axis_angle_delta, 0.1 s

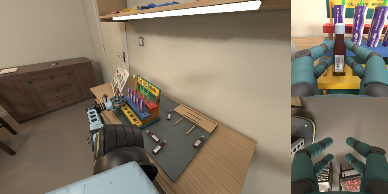R 363 -526 272, 1 -2 -100, 28 -96 2, 24, tips 19 -20 131, 19 20 131, -19 20 131, -19 -20 131. L 134 762 129, 97 23 0, 23 -97 1, 16, tips 19 16 130, 19 -16 130, -19 -20 130, -19 19 131. Base. Head 70 34. Camera 81 84 604, 28 78 -56, 94 -34 0

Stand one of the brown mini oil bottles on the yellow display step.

right position: 0.0 0.0 0.0; gripper: 2.4; index: 0.0 0.0 0.0; middle: 0.0 0.0 0.0; ring: 0.0 -0.1 0.0
left position: 0.0 0.0 -1.0; rotation: -0.31 0.90 -0.32 0.1; gripper: 0.1; thumb: 0.0 -0.8 -0.2; index: 0.1 1.2 -0.4; middle: 0.1 1.6 -0.6; ring: 0.1 -1.8 -0.7
base: 0.0 0.0 0.0
